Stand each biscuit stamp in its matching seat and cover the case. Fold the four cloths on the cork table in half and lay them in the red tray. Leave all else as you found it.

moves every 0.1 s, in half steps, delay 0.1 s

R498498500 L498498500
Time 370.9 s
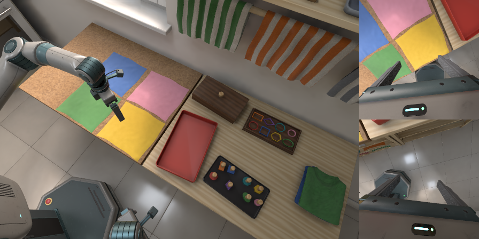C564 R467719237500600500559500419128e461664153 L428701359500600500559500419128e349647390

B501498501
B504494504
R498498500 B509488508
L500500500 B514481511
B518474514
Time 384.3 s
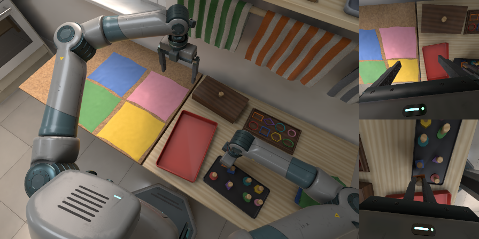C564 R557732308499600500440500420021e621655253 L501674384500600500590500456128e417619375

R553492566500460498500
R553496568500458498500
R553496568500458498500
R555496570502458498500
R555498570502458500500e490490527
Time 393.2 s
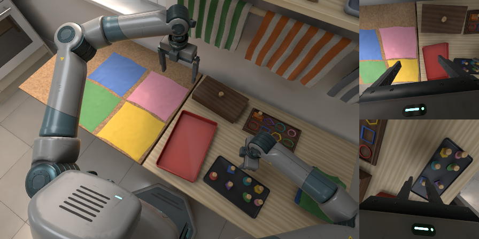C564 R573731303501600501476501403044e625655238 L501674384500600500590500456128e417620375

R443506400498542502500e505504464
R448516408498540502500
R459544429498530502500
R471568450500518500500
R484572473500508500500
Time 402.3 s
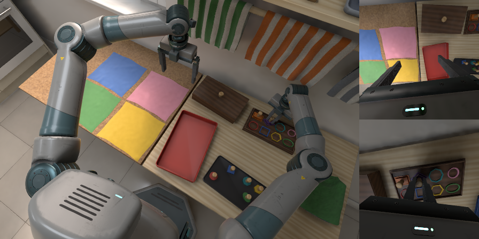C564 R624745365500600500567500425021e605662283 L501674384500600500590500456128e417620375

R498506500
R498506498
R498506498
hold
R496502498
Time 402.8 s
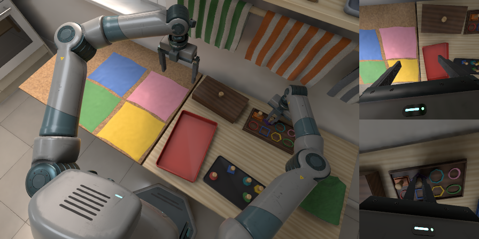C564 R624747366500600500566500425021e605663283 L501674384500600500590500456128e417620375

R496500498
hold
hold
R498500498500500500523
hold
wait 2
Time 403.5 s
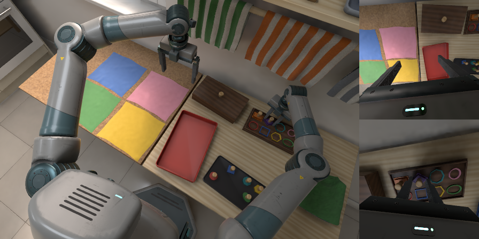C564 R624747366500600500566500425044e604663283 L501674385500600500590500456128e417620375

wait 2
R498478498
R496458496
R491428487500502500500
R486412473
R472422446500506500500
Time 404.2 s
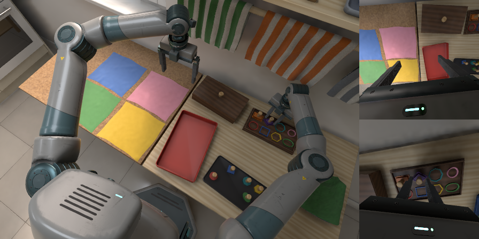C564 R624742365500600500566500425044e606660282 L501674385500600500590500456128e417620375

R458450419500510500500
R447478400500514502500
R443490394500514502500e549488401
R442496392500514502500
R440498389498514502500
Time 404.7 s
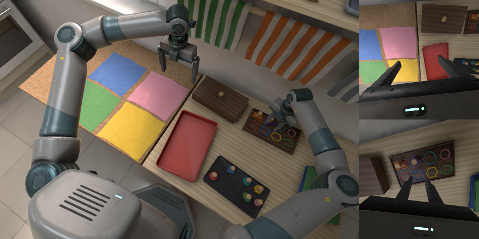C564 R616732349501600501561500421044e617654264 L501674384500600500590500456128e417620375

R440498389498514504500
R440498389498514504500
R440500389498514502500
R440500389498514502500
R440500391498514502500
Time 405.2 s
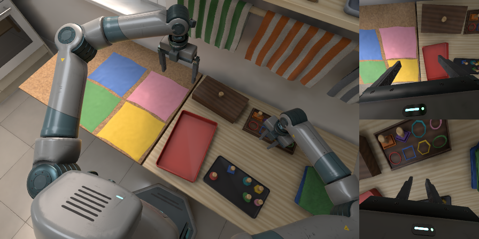C564 R604731326501600501552501415044e624653244 L501674384500600500590500456128e418620374

R442498392498514502500e511496425
R442498392498514502500
R440500391498514502500
R440506391498516502500
R443514396498514502500
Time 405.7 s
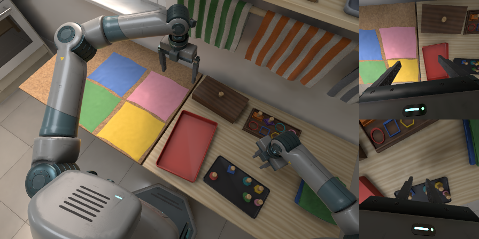C564 R592731304501600501543500410044e627653226 L501674384500600500590500456128e417620375

R454542417500512502500
R466568441
R480574467
R491560485e498518506
R496542496
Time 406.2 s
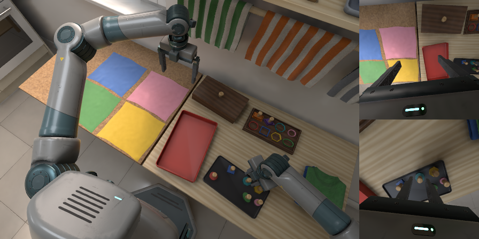C564 R584741287500600501536501407044e627657216 L501674384500600500590500456128e417620375

R496528498
R496520498
R498512498
hold
hold
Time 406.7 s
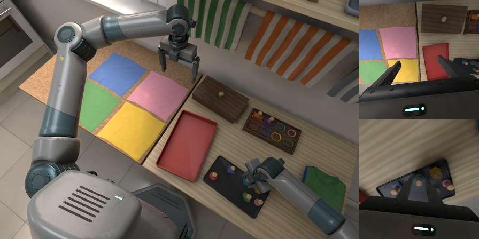C564 R583748287500600500536501407044e627659217 L501674384500600500590500456128e417620375

hold
hold
R498498500
hold
R498500502
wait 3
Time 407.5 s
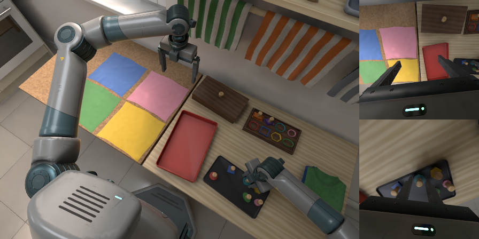C564 R583749287500600501536501407044e627659217 L501674384500600500590500456128e418620375

R498498500500500500495
hold
R498498500500500500495
R498496500500500500495
R498496498500500500495
R498498498500500500495
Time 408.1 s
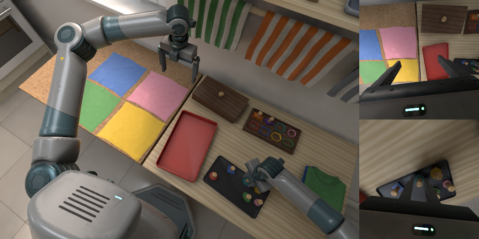C564 R583749287500600500536501407034e627659217 L501674384500600500590500456128e418620375

R498498498500500500495
R496498500500500500495
R498498500500500498495
R498498500500500498495
R498498500500500500495
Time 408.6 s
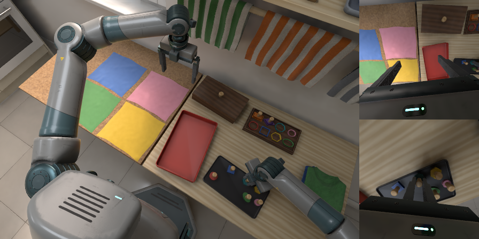C564 R583749287500600500536501407022e627659217 L501674384500600500590500456128e418620375

hold
R498498498500500500495
hold
hold
hold
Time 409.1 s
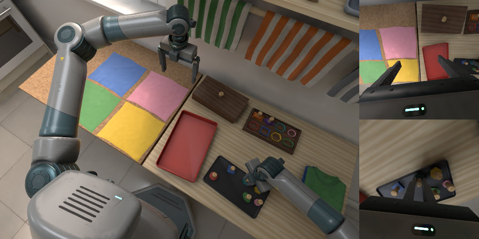C564 R583749287500600500536500407021e627659217 L501674384500600500590500456128e418620375

hold
R496480500
R498460500
R498428500
R502406502
R513404519500498500500
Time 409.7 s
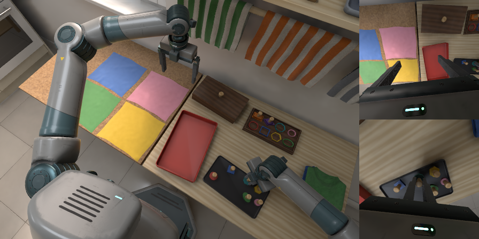C564 R583741287500600501536501407021e627657216 L501674384500600500590500456128e418620375

R529420542498494500500
R547450566498492500500e503478542
R560474581498488500500e500488558
R568490587500488498500e500490558
R570494589500486498500
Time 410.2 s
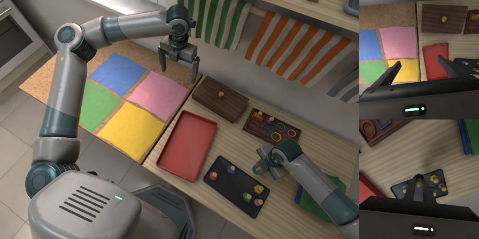C564 R592729298499600499541500409021e627652220 L501674385500600500590500456128e418620375

R570498591502488498500
R570496591502488498500
R570498591502488498500
R570498591502486498500
R570498591502486498500
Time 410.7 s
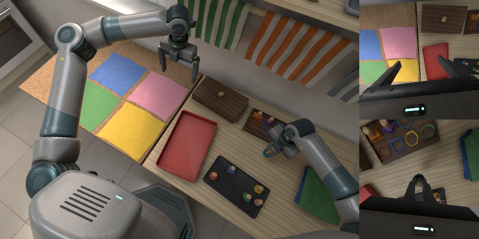C564 R607728318499600499550500413021e626652234 L501674384500600500590500456128e418620375

R570498591502486496500
R570496591500488496500
R570496591500488496500
R570496591502488496500e467500598
R570498591502486496500e461500601 Le504500500
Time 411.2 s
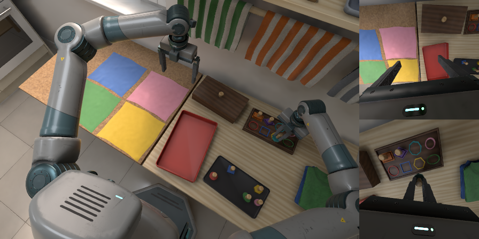C564 R622728338499600499558500419021e622653251 L501674384500600500590500456128e417620375

R570500589502486496500
R566510585502486496500
R553534570
R537564547500494496500
R518572523
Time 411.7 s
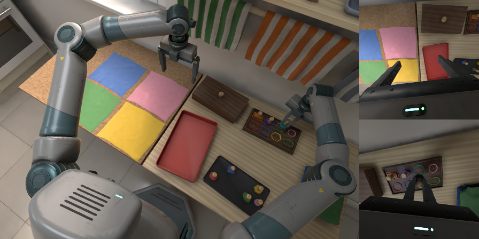C564 R636731356499600500565500424021e613654272 L501674385500600500590500456128e417619374

R508560507
R502540500
R498526498
R496516498
R496512498
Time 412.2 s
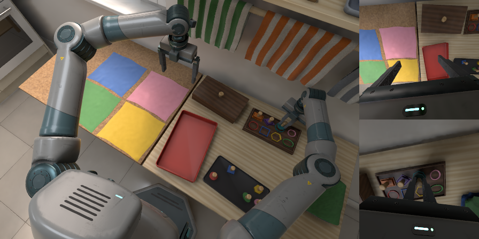C564 R638742358500600499566499425021e608660278 L501674384500600500590500456128e417619374

hold
hold
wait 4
R496496496
hold
hold
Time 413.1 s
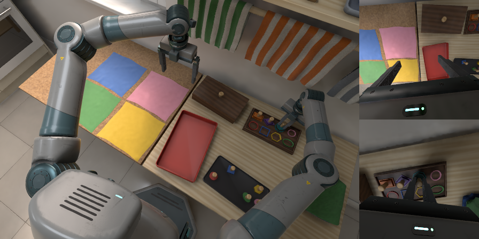C564 R638744358500600499566499425021e608661279 L501674384500600500590500456128e417619375

hold
R498496498
R498496498502500500500
R498498498
R498502498
R498504498
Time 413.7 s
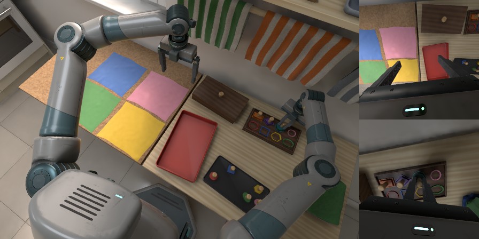C564 R638744357500600500566500425021e609661278 L501674384500600500590500456128e417619375

R498504498
R498504498
R498506498
R498506498
R496506498
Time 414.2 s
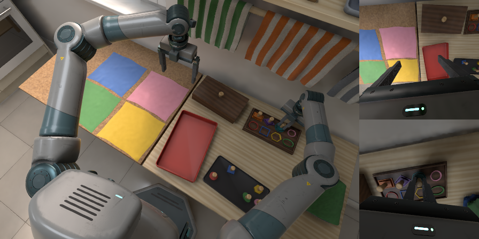C564 R638746357500600500566500425021e609662278 L501674384500600500590500456128e417619375

R496504498
R496504498
hold
hold
R496500498500498500523
hold
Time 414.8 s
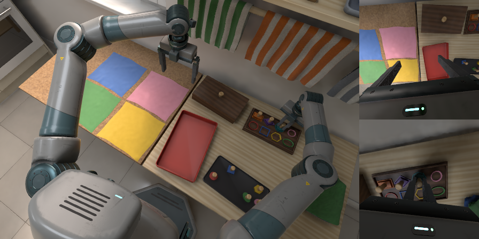C564 R638747357500600500566500425021e608663278 L501674384500600500590500456128e417619375

hold
R498496498
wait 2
R498480498
R496460496
R493430489
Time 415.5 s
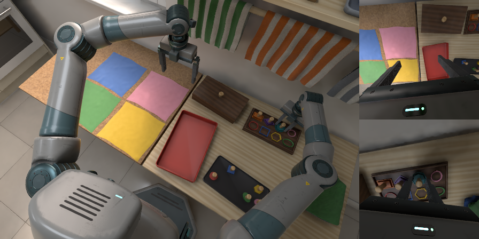C564 R638747357500600500566500425044e608663278 L501674384500600500590500456128e417619375

R488412475
R474422448500502500500
R461448423
R453476402500502502500
R449490396
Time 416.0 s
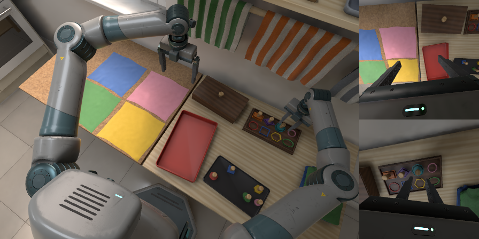C564 R634733350501600500566500425044e616655267 L501674384500600500590500456128e417619375

R448496392500502502500
R444498392e531490400
R444498392e525490406
R445498394498502502500
R445498394
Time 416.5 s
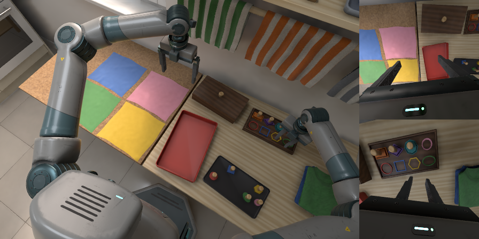C564 R624731328501600501565500424044e625653243 L501674384500600500590500456128e417620374

R445500394
R445500394500502502500
R446498392
R448498392498502502500
R446498392498502502500
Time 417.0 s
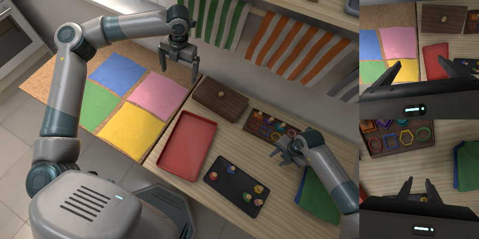C564 R613731306501600501564500423044e627652222 L501674384500600500590500456128e417620374

R445500394
R445500394498502502500
R447500394498502502500
R447500394
R447504394500502502500
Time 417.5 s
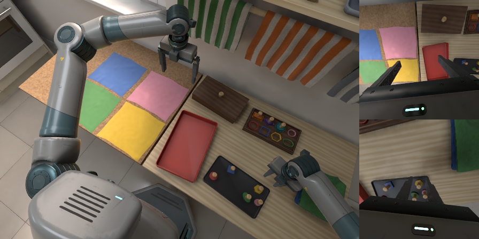C564 R602731283501600501563500422044e626652202 L501674384500600500590500456128e417620375

R449514400
R458542421
R470568446
R484572471
R493560487
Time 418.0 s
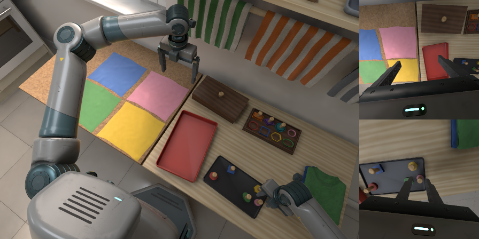C564 R593738265500600501562501422044e622652186 L501674384500600500590500456128e417620375

R496540496
R496530498
R496518498
R498512498
hold
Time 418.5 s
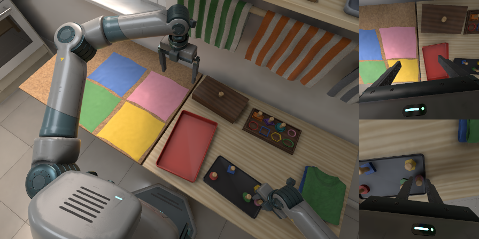C564 R592748263500600501562501422044e622654187 L501674384500600500590500456128e418620375

hold
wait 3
R498498500
R498498502
hold
hold
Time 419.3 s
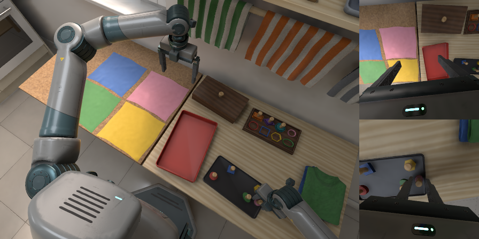C564 R593748263500600501562501422044e622655187 L501674384500600500590500456128e417620375

hold
R498498500500502500495
hold
R498498500500500500495
hold
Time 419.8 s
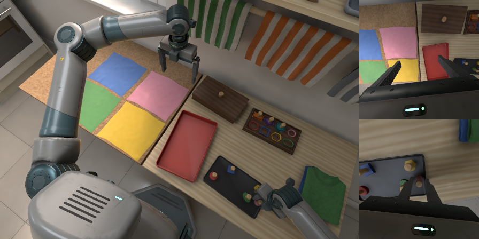C564 R593749263500600501562501421034e622655188 L501674384500600500590500456128e418620374

R496498498500500500495
hold
R498498498500500500495
R498498500
R498498500500500500495
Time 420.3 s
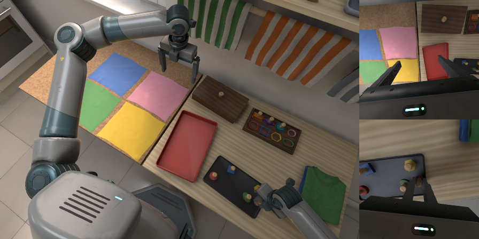C564 R593749263499600501562501422024e622655187 L501674384500600500590500456128e418620375

hold
R498498500500500498495
hold
R498498500500500500495
hold
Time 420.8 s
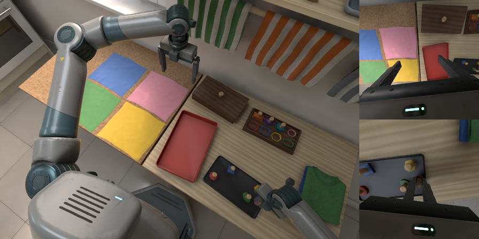C564 R593749263500600501562500422021e622655188 L501674384500600500590500456128e418620375

hold
hold
R498480498
R498458498
R498426500
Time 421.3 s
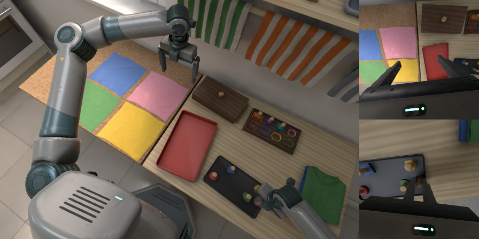C564 R593747263499600501562501421021e622655187 L501674384500600500590500456128e418620375

R500404504
R514406525
R531422548498498500500e513486537
R549454574e521492568
R560476590e524492582
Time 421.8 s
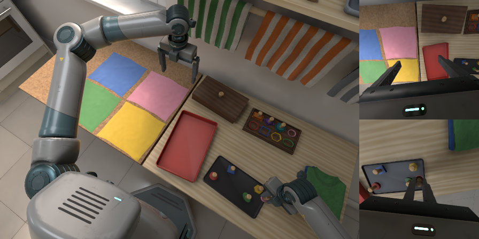C564 R596730268499600501562501422021e622651187 L501673384500600500590500456128e417619375

R565492597500498498500
R567494599
R567496597
R567496599
R567498599502498498500
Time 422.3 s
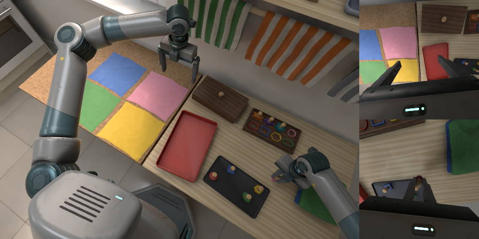C564 R610729289499600500563500422021e626651204 L501674384500600500590500456128e418619375

R567498599
R567498599
R567496599
R567496599500498496500e495498604
R567498597
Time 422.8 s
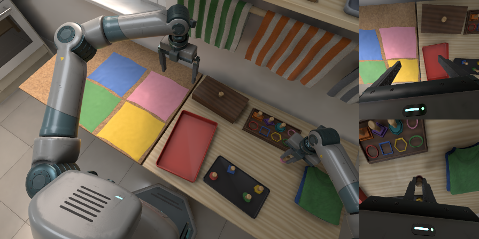C564 R625728310499600500564501423021e627652223 L501674384500600500590500456128e417619375

R567498597
R567496597502498498500
R567496599502498498500
R567498599
R565500595
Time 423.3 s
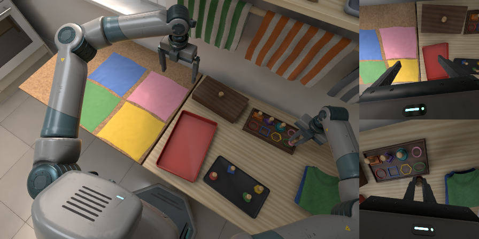C564 R640728332499600500565501424021e624652246 L501674384500600500590500456128e417620374

R562504591500498496500
R551528574
R536560555
R520572529
R509566513
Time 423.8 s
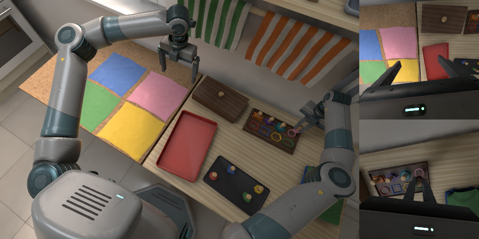C564 R651734349499600499566500425021e613656271 L501674385500600500590500456128e417620374

R502546500
R498530496
R496518498
R496512498
hold
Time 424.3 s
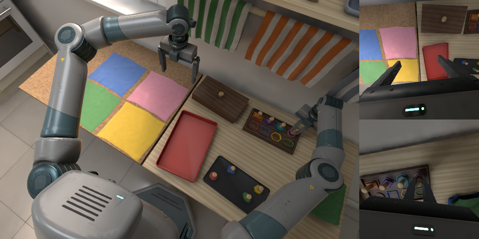C564 R652743349500600500566500425021e610661275 L501674384500600500590500456128e417620374

hold
hold
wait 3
R496496496
hold
hold
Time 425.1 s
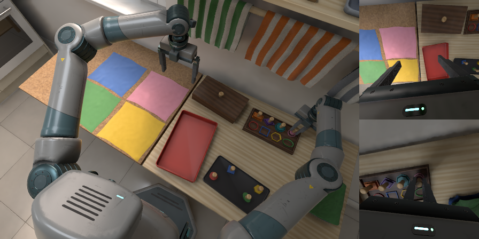C564 R652744349500600500566500425021e610662276 L501674384500600500590500456128e417620374

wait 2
R496498498
R496500498
R496502498
R496504498502502500500
R496506498
